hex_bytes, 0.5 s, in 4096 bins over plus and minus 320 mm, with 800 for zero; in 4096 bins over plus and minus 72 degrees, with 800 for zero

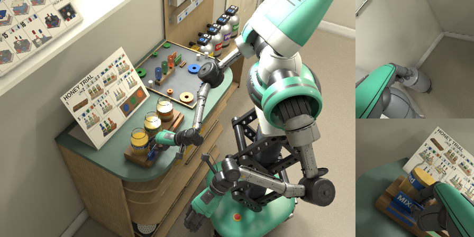R -99 1235 916, -33 94 10, -86 -35 36, 0, tips 19 57 116, 21 69 127, 4 69 126, -9 33 68, -20 34 62. L 72 1113 550, 1 100 -1, 79 0 61, 96, tips 15 12 123, 21 -106 124, 4 -106 125, -12 -107 122, -28 -104 102. Base. Camera 2083, 0 74 67, 100 1 0

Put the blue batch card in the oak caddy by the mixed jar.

800800800800800800DA87DF78483B80183F8057F87FC7FB800800800800800800800800800800800800000800800800800800800800800800800800800800800800800800800
